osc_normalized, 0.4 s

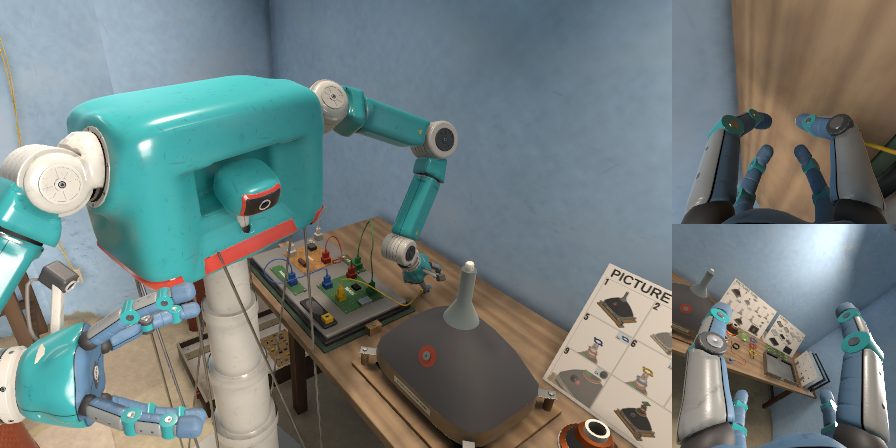R 439 -319 502, 53 84 -7, 85 -53 1, 126, tips 0 -73 123, 72 0 123, 0 72 123, -72 0 123. L 204 519 52, 3 67 -74, 69 -55 -48, 39, tips 0 26 123, 26 0 123, 0 -26 123, -25 0 123. Base. Camera 742 -454 801, -59 65 -47, 74 67 0

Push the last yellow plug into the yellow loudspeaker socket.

[0.000, 0.000, 0.000, 0.000, 0.000, 0.000, -1.00, 0.000, 0.000, 0.000, 0.000, 0.000, 0.000, 0.000, 0.000, 0.000, 0.000, 0.000, 0.000, 0.015, -0.113, -0.042, 0.074, -0.005, 0.202, 0.38, 0.000, 0.000, 0.000, 0.000, 0.000, 0.000, 0.000, 0.000, 0.000, 0.000, 0.000, 0.000, 0.000, 0.000, 0.000]
